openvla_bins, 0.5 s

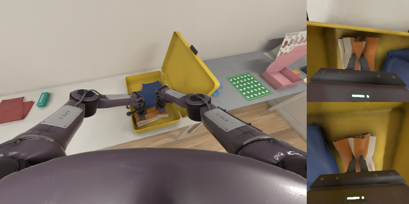R 58 82 899, 0 51 86, 28 83 -49, 12. L -97 133 869, 0 51 86, -27 -83 49, 14. Base. Head 0 58. Camera 852, 0 -53 -85

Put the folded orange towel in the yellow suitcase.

139 127 134 126 128 130 16 139 128 134 126 128 128 18 128 128 128 128 128
